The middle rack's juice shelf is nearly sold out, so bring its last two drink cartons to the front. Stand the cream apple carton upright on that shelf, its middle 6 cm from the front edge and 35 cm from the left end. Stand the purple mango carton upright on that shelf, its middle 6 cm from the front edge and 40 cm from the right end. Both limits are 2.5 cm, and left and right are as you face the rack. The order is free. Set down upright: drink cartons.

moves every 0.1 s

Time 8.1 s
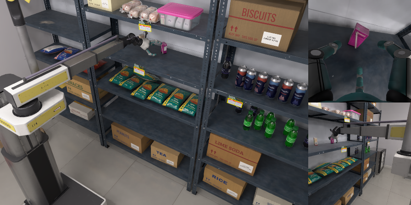C538 R508743742580547537541500409097t500443647i549528646m451528646e442714701

R509500502500498500500
R519501505499496501500
R530503510499495501500
R534504514499496502500
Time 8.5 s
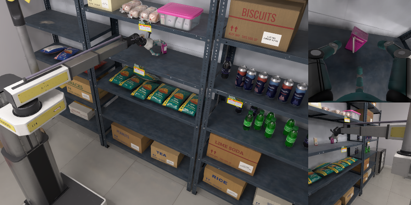C538 R516744745578549540546500411097t500443647i549528646m451528646e449714701

R530503514
R524502511500499501500
R516501508
R511501506500500501500
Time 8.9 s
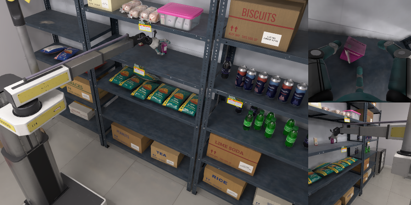C538 R525744750576550541547500412097t500443647i549528646m451528646e460714706

R506501504
hold
hold
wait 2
Rt500502500i498499500m502499500
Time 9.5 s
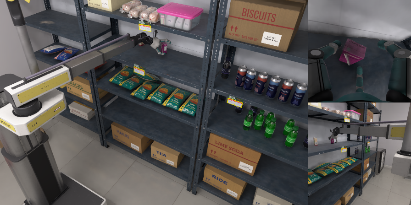C538 R526745750576551541547500412097t500443647i549528646m451528646e462714707

Rt500505500i495497500m505497500
hold
Ri495497500m505497500
Rt500503500i495497500m505497500
